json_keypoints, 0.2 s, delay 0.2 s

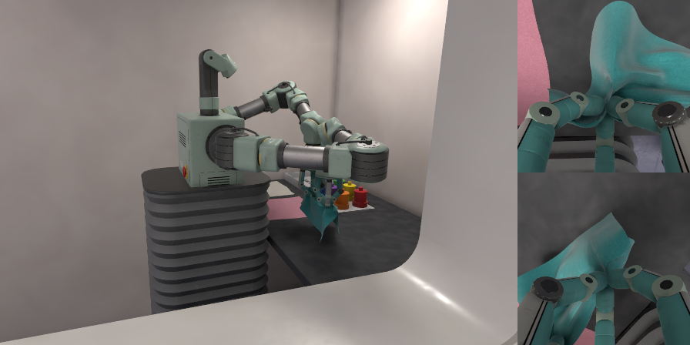R 373 -200 1012, 0 0 -100, -100 3 0, 3, tips 0 -5 143, 10 7 143, -9 7 143. L 375 -81 1012, 1 0 -100, 47 -88 1, 3, tips 0 10 143, 8 -3 143, -8 -3 143. Base. Camera -227 -1183 1396, 33 91 -24, 94 -34 1
{"right": {"points": [372.1, -200.1, 1131.9, 383.8, -200.2, 1011.9, 361.2, -199.6, 1011.9], "thumb": [0.0, -4.7, 143.5], "index": [9.5, 7.1, 143.1], "middle": [-9.1, 6.7, 143.0]}, "left": {"points": [374.7, -80.5, 1132.1, 380.7, -90.9, 1012.2, 370.2, -71.0, 1012.0], "thumb": [0.0, 10.3, 143.3], "index": [8.4, -2.9, 142.6], "middle": [-8.2, -3.2, 142.8]}, "base": [0.0, 0.0, 0.000]}

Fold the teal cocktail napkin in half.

{"right": {"points": [374.7, -200.3, 1174.1, 386.8, -200.6, 1054.1, 363.1, -199.9, 1054.1], "thumb": [0.0, 9.6, 134.4], "index": [-9.0, -4.6, 129.6], "middle": [8.6, -5.3, 129.6]}, "left": {"points": [378.1, -80.6, 1173.4, 384.0, -90.8, 1053.4, 373.4, -70.7, 1053.3], "thumb": [0.0, -3.8, 135.1], "index": [-10.2, 5.9, 130.3], "middle": [10.6, 6.5, 129.4]}}
